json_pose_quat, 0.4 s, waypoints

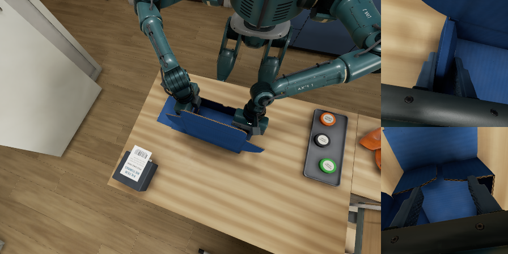R 549 -148 941, -1 14 -99, -100 4 2, 67. L 591 58 897, 48 -3 -88, -7 -100 0, 23. Base. Camera 795 -2 1583, -27 -20 -94, -32 94 -11
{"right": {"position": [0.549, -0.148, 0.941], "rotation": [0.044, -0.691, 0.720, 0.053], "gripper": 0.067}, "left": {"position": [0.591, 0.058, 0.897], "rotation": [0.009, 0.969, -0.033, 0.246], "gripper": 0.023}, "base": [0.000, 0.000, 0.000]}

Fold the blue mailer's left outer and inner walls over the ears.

{"right": {"position": [0.547, -0.150, 0.928], "rotation": [0.038, -0.691, 0.720, 0.055]}, "left": {"position": [0.592, 0.066, 0.893], "rotation": [0.003, 0.971, -0.031, 0.239], "gripper": 0.009}}
